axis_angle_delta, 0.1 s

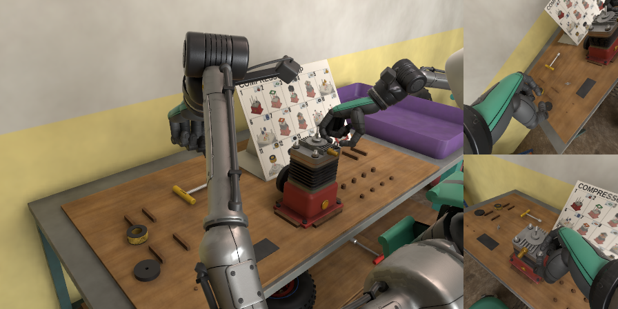R 446 -41 185, -10 43 -90, 97 25 1, 5, tips 17 32 106, 18 62 108, 7 43 74, -10 40 66, -21 39 59. L 413 350 285, 0 1 -100, -93 37 0, 6, tips 18 -32 106, 18 -62 108, 6 -44 74, -10 -40 66, -22 -39 59. Base. Camera -26 659 578, 69 -56 -46, -63 -78 1

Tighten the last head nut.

right position: 0.0 0.0 -0.3; rotation: -0.68 -0.65 0.34 0.1; gripper: 0.5; thumb: 0.0 0.0 0.0; index: 0.0 -0.1 0.0; middle: 0.0 0.0 0.0; ring: 0.0 0.0 0.0; little: -0.1 0.0 0.0
left position: -0.1 0.1 0.0; gripper: 0.6; thumb: 0.0 0.0 0.0; index: 0.0 0.1 0.0; middle: 0.0 0.0 0.0; ring: 0.0 0.0 0.0; little: 0.0 0.0 0.0
base: 0.0 0.0 0.0
